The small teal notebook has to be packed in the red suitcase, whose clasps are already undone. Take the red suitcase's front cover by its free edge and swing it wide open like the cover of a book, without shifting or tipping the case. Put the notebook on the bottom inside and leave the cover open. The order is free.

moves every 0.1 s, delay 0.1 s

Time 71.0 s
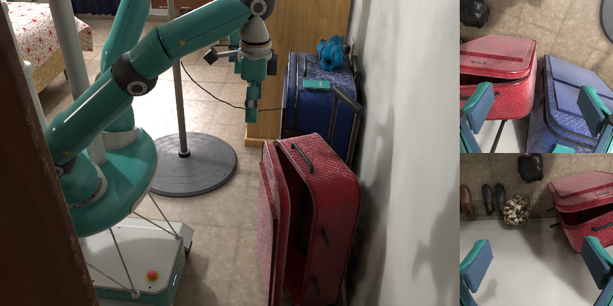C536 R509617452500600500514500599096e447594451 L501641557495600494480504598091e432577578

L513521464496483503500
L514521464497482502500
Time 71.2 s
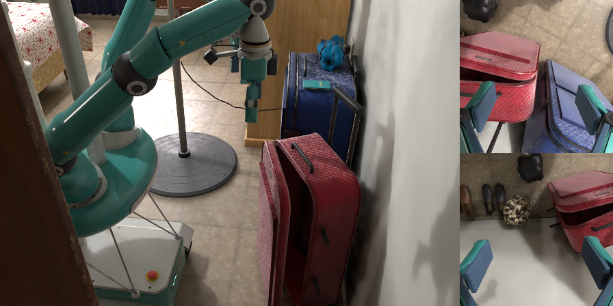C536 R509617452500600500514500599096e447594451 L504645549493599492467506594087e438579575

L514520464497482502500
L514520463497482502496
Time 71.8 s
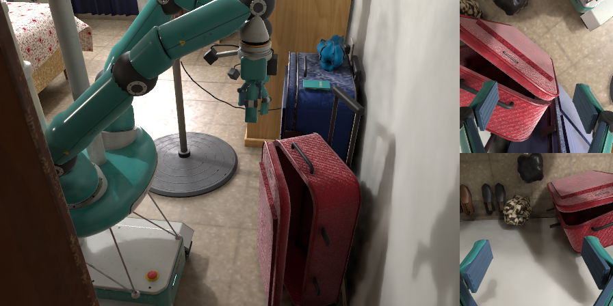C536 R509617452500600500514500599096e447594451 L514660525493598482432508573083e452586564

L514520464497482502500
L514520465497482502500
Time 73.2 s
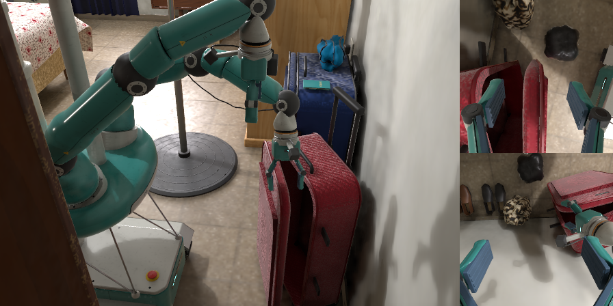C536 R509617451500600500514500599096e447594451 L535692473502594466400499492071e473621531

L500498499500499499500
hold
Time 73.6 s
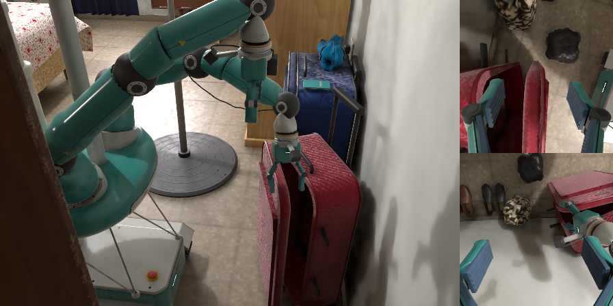C536 R509617451500600500514500599096e447594451 L535692473503594466400500491071e473622530

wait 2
L500497501
hold
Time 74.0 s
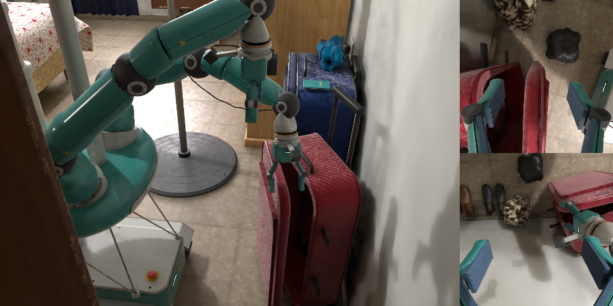C536 R509617451500600500514500599096e447594451 L535692473503594466400500491071e473622530

hold
L499501500500500500494
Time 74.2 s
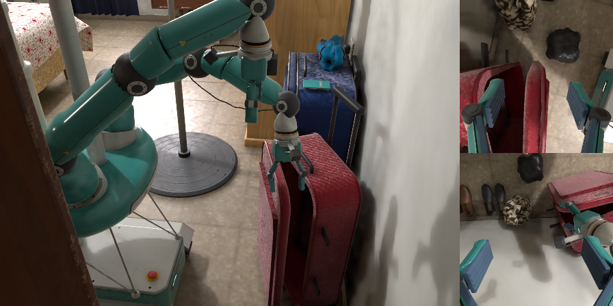C536 R509617451500600500514500599096e447594451 L535692473503594466400500491071e473621530

L500512499
L500524499500500500486
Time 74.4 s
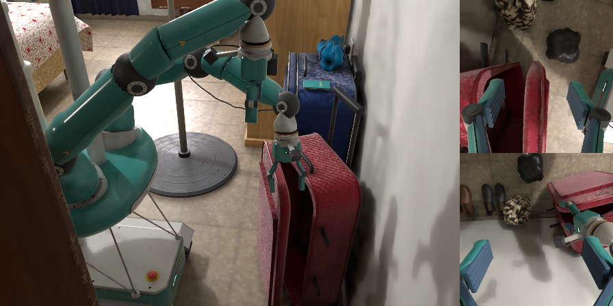C536 R509617451500600500514500599096e447594451 L535693473503594466400500491071e473621530

R500499500 L501533499
L500537500500500500492
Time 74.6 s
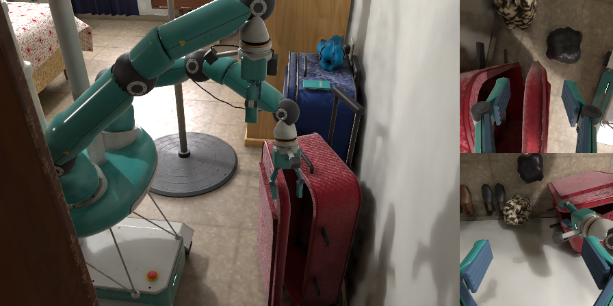C536 R509617451500600500514500599096e447594451 L535699472503594466400500491057e474624529

L499533500
L499524500
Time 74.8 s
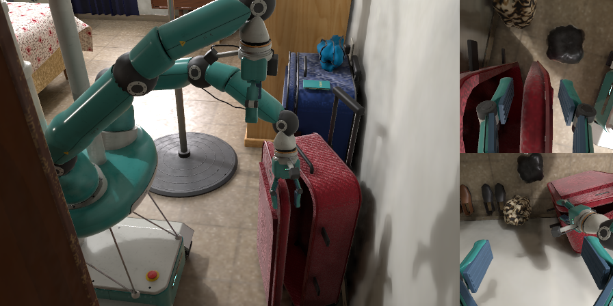C536 R509617451500600500514500599096e447594451 L535708472503594466400500491052e476629529

L500512500
hold
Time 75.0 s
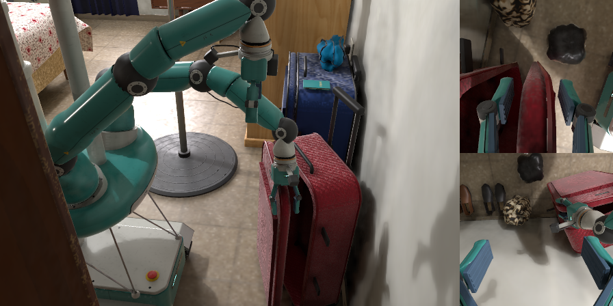C536 R509617451500600500514500599096e447594451 L535713472503594466400500491052e476632529

hold
L500498500500500500476
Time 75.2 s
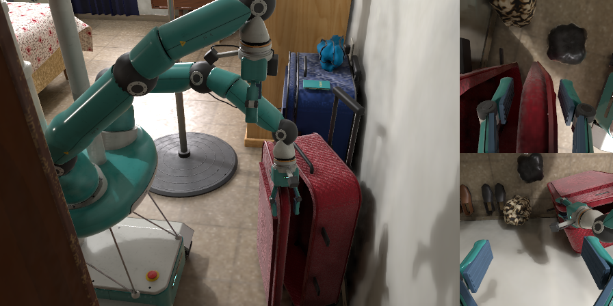C536 R509617451500600500514500599096e447594451 L535713472503594466400500491052e477633528

hold
hold
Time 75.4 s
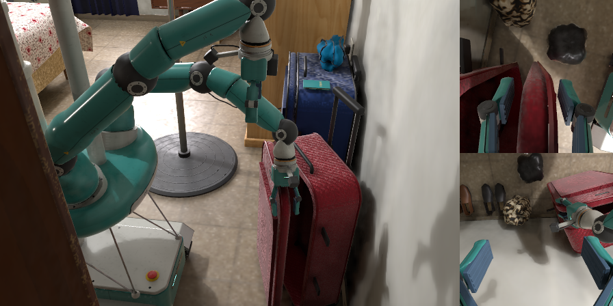C536 R509617451500600500514500599096e447594451 L535713472503594466400500491047e477633528

hold
hold
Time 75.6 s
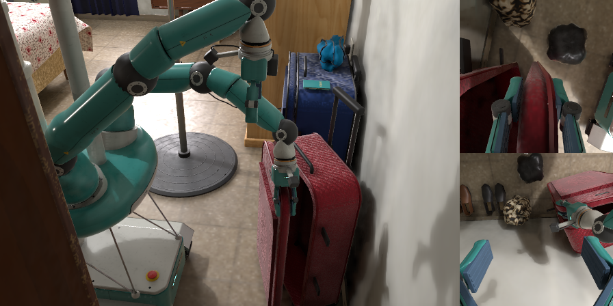C536 R509617451500600500514500599096e447594451 L535713472503594466400500491031e477633528

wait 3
L488498500500504500500
L476498501500508500500
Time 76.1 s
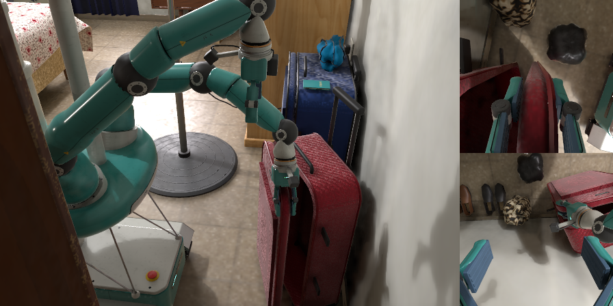C536 R509617451500600500514500599096e447594451 L535713472503594466400500491031e477633528

L465498502500512500500
L458498504500514500500
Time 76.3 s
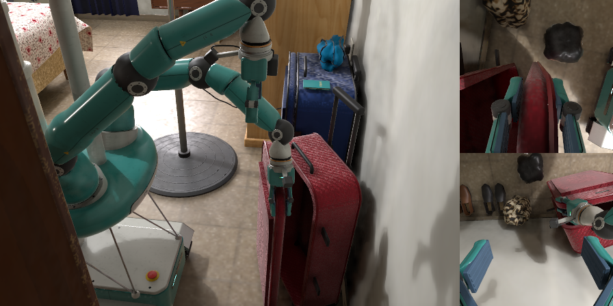C536 R509617451500600500514500599096e447594451 L530713472501594466400500497031e476628530

L453498508500516500500
L451498511501517500500
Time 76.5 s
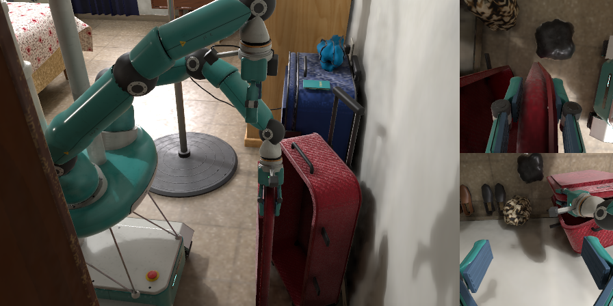C536 R509617451500600500514500599096e447594451 L521713473498594465400500507031e474621532

L451498514501517501500
L452498517501518501500
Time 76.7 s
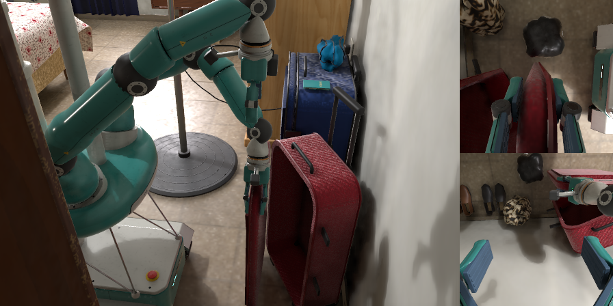C536 R509617451500600500514500599096e447594451 L511713475494594466402501520031e472615534

L453499520501518501500
L454499523501518501500
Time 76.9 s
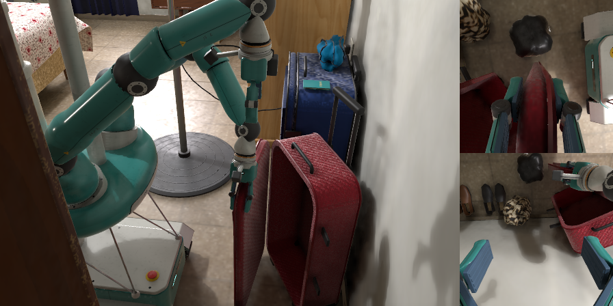C536 R509617451500600500514500599096e447594451 L500713479490594467406501533031e469609536

L456499526501518501500
L458499529501518501500
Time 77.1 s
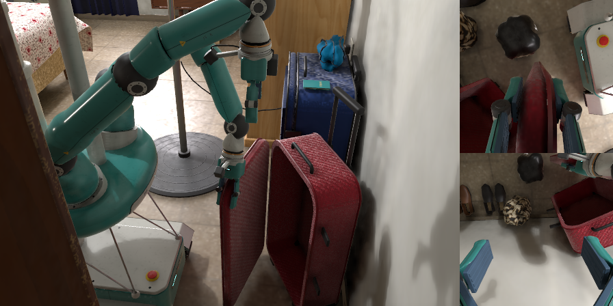C536 R509617451500600500514500599096e447594451 L490713484486594469411501545031e467605539

L460499532501518501500
L462499534501518501500
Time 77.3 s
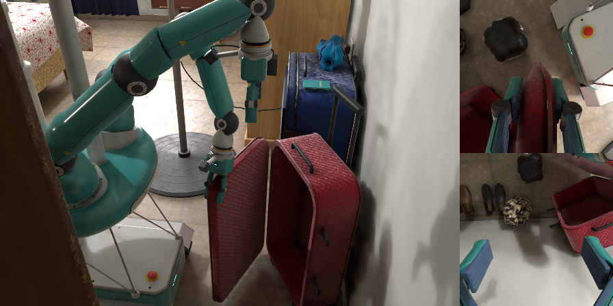C536 R509617451500600500514500599096e447594451 L481713490482594471417501556031e465601542

L465499536502517501500
L468499538502517501500
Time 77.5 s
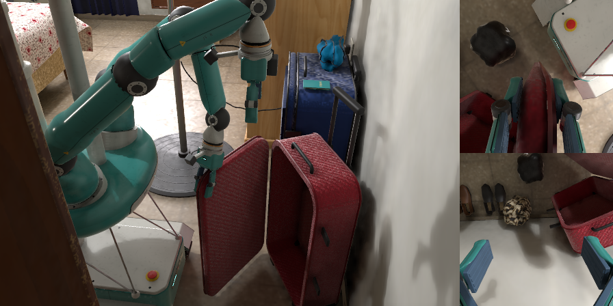C536 R509617451500600500514500599096e447594451 L472713497478594473426501567031e464598546

L472499538501517501500
L477499535501515501500
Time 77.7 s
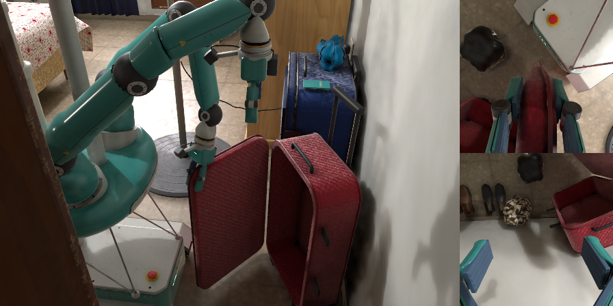C536 R509617451500600500514500599096e447594451 L465713505475594477435501576031e462596551

L483499527501512501500
L488499520501508501500
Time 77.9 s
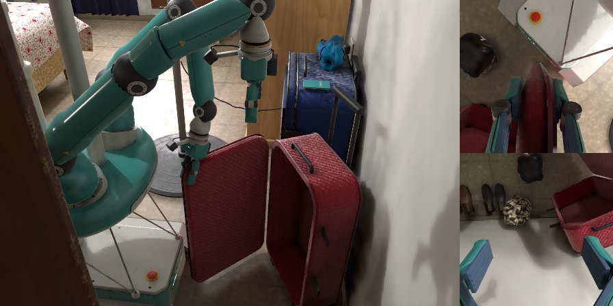C536 R509617452500600500514500599096e447594451 L460713513472594480444501583031e461594555

L494499511501505501500
hold
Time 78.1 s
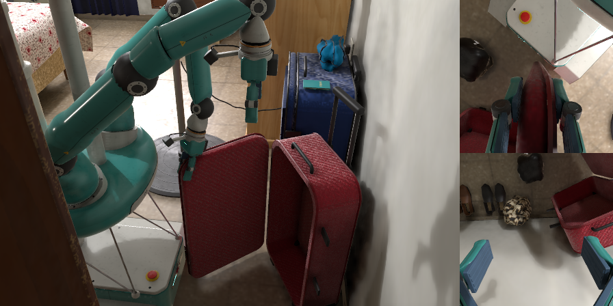C536 R509617452500600500514500599096e447594451 L457713517471594482449501586031e460594558

L499499500
hold
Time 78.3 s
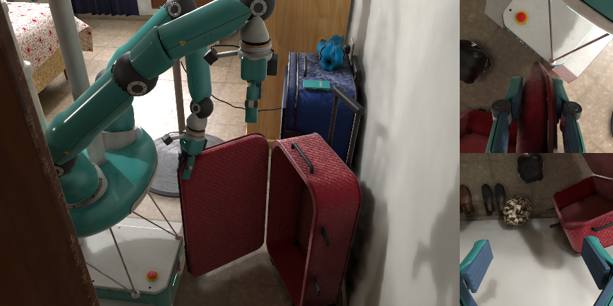C536 R509617452500600500514500599096e447594451 L457713518470594482450501587031e460594558

L499499500
L498499502501501500500
L497499504501502500500
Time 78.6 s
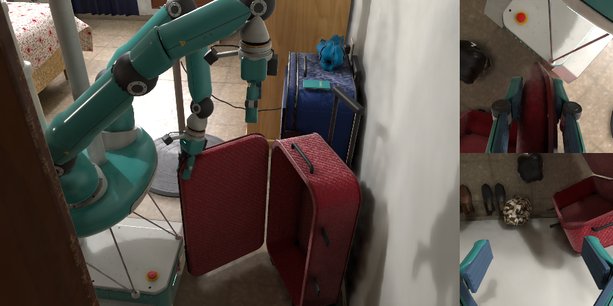C536 R509617452500600500514500599096e447594451 L457713518470594482450501587031e460594558

L497499504501502500500
L497499504501502500500
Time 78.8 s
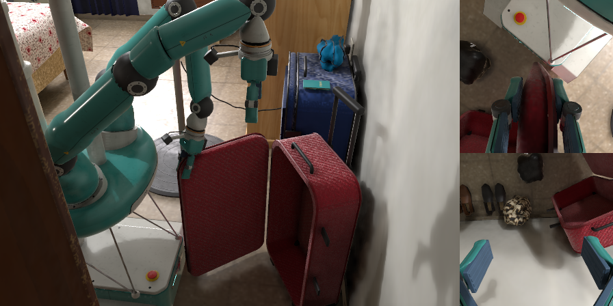C536 R509617452500600500514500599096e447594451 L456713519470594483451501587031e460593558

L497499505501502500500
L497499505501502500500
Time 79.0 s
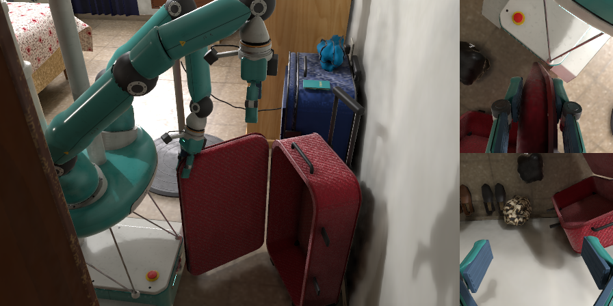C536 R509617452500600500514500599096e447594451 L456713520470594483452501588031e460593559

L497499505501502500500
L497499505501502500500
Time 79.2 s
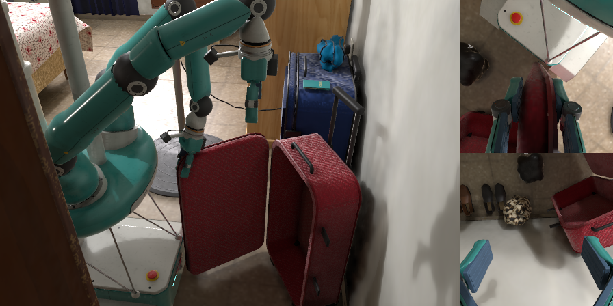C536 R509617452500600500514500599096e447594451 L456713521470594483453501588031e460593560

L500499500500500500500
L500499499500500500500
